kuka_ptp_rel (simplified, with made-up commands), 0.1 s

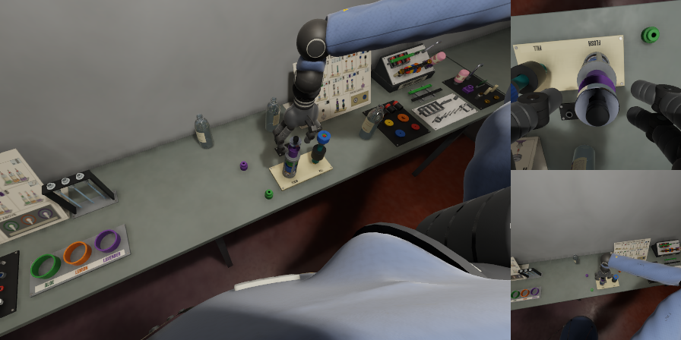R joints 100 59 -119 122 -70 -7 65, 591 -362 217, 0 0 -100, 7 100 0, 69, tips 0 -47 175, 15 45 177, -15 45 176. Torso joints 908. Base. Head -21 57. Camera 122 -34 890, 51 -19 -84, -36 -93 0

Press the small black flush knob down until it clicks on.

PTP_REL {A1 -1.12, A2 -0.22, A3 -0.12, A4 -0.57, A5 0.77, A6 -0.81, A7 -0.42}
